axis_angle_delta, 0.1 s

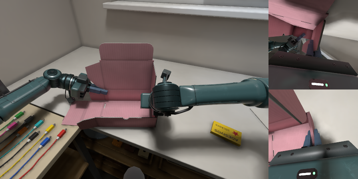R 470 -78 49, 64 -1 -77, -3 -100 -2, 9. L 535 126 60, -2 -95 -31, 100 -2 0, 2. Base. Head 0 40. Camera 113 0 422, 77 0 -64, 0 -100 0

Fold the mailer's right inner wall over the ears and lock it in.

right position: 0.1 0.1 -1.1; rotation: 0.42 -0.84 -0.34 0.9; gripper: 0.4
left position: -0.1 -0.2 -0.2; rotation: 0.48 0.23 -0.84 0.8; gripper: 0.0
base: 0.0 0.0 0.0
